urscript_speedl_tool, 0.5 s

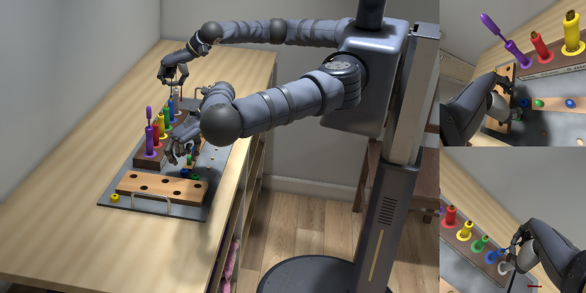R -129 683 1571, -12 99 0, -99 -12 0, 0, tips 18 36 106, 19 51 108, 7 43 67, -10 41 60, -21 41 54. L -66 787 1296, 2 100 -5, 96 0 29, 40, tips 15 -19 124, 24 -74 126, 6 -74 125, -10 -40 66, -21 -39 59. Base. Camera 854, 2 50 87, 100 -5 0

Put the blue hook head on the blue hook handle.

speedl(in_tool([0.001, -0.001, 0.007, 0.00, 0.00, 0.00]), a=5) # right
rq_move(255) # right
set_thumb([-0.001, -0.001, 0.002]) # right
set_index([0.000, 0.000, 0.000]) # right
set_middle([0.000, 0.002, -0.002]) # right
set_ring([-0.002, 0.002, -0.002]) # right
set_little([-0.001, 0.000, -0.002]) # right
speedl(in_tool([0.000, -0.001, 0.002, 0.00, 0.00, 0.02]), a=5) # left
rq_move(163) # left
set_thumb([0.000, -0.008, 0.000]) # left
set_index([0.000, 0.010, 0.000]) # left
set_middle([0.000, 0.008, 0.000]) # left
set_ring([0.000, 0.000, 0.000]) # left
set_little([0.000, 0.000, 0.000]) # left
set_base([0.000, 0.000, 0.000])
